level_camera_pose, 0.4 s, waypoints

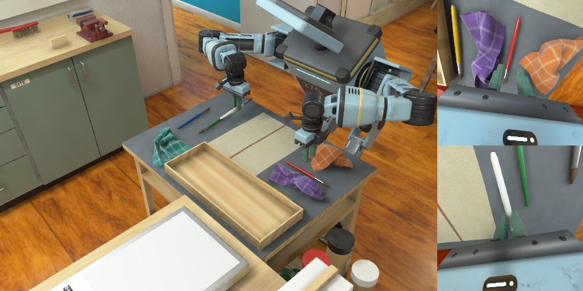R 20 986 1513, 1 100 1, -72 0 70, 10. L 255 951 1134, 0 100 1, 74 -1 67, 29. Base. Camera 1890, -4 62 79, 100 6 0
R505746628501600501428500570010 L564738533500600501574499567029 B500500500

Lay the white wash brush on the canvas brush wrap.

R512744621500600501411500545008 L564738533500600501574499567026
